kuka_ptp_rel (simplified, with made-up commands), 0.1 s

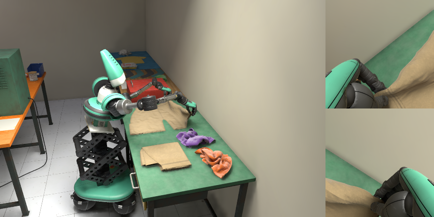R joints -42 129 52 93 71 -47 63, 684 -273 920, 17 4 -98, 97 -17 16, 0, tips 17 37 125, 21 52 126, 3 49 126, -12 47 121, -27 49 109. L joints 60 20 -23 94 24 -83 16, 678 157 875, 15 -2 -99, -98 16 -15, 1, tips 14 -34 125, 21 -50 126, 6 -51 127, -12 -47 122, -27 -49 109. Torso joints 146. Base. Camera -273 -1863 1841, 36 83 -43, 92 -40 1

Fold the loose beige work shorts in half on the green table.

R: PTP_REL {A1 1.53, A2 -0.39, A3 -0.17, A4 2.02, A5 -0.58, A6 -2.05, A7 1.04}
L: PTP_REL {A1 -0.64, A2 0.20, A3 0.33, A4 1.08, A5 -0.05, A6 0.34, A7 0.37}
L: GRIP(0.0)
